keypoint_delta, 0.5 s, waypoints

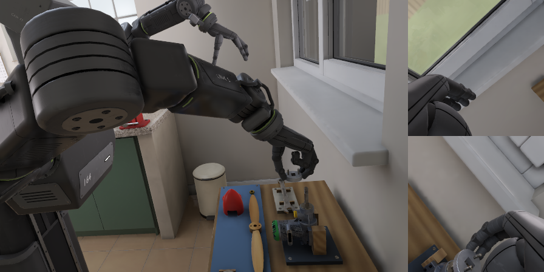R 145 278 513, 0 100 0, 99 0 11, 27, tips 13 18 104, 20 58 105, 5 57 105, -9 35 47, -18 35 43. L 73 61 902, 0 100 0, -100 0 5, 81, tips 13 10 103, 18 -89 104, 3 -90 105, -11 -90 102, -24 -88 86. Base. Camera 448, -5 31 95, 99 15 0

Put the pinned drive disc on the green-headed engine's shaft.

R522506496516499502486499498t502519495i498490497m500492497r500500500l500500500 L500500500 B500500500
